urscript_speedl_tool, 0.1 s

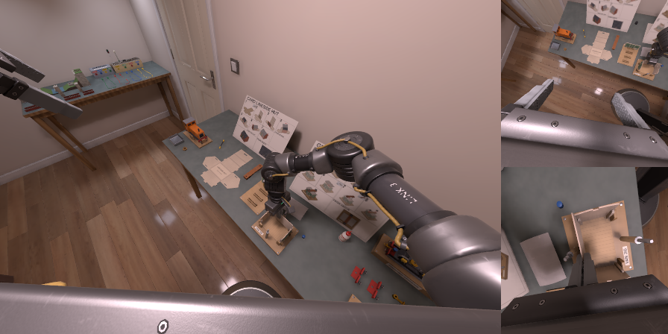R 131 718 324, 17 97 -18, -73 0 -68, 1. L -353 141 293, 8 86 51, 76 28 -58, 110. Base. Camera 806, 0 76 65, 100 0 0

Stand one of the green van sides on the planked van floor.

speedl(in_tool([-0.011, 0.002, 0.063, 0.00, 0.00, 0.00]), a=5) # right
rq_move(255) # right
speedl(in_tool([0.000, 0.000, 0.000, 0.00, 0.00, 0.00]), a=5) # left
rq_move(0) # left
set_base([0.000, 0.000, 0.00])
